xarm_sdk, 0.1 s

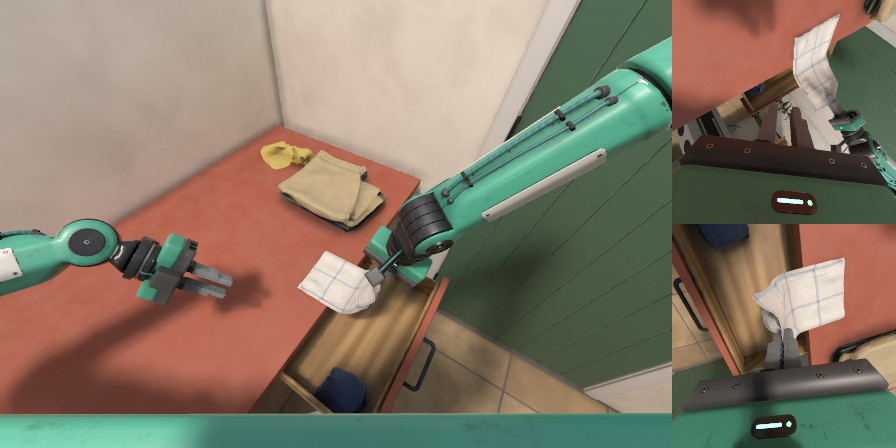R 432 -90 944, 15 22 -96, 54 80 27, 2. L 388 218 979, 0 -76 -65, 54 -55 64, 18. Base. Head 0 48. Camera 133 1 1444, 67 0 -75, 0 -100 0
right.set_servo_cartesian([431.8, -90.2, 943.9, 164.5, -0.1, 145.7])
right.set_gripper_position(18)
left.set_servo_cartesian([388.2, 218.2, 979.4, 135.3, 24.1, 22.6])
left.set_gripper_position(137)
base.move(0.0, 0.0, 0.0)
head.move(-0.1, 48.1)

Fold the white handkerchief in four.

right.set_servo_cartesian([439.3, -78.1, 946.1, 169.0, 0.1, 145.7])
right.set_gripper_position(1)
left.set_servo_cartesian([387.9, 218.3, 979.7, 135.2, 24.0, 22.6])
head.move(-0.2, 48.1)
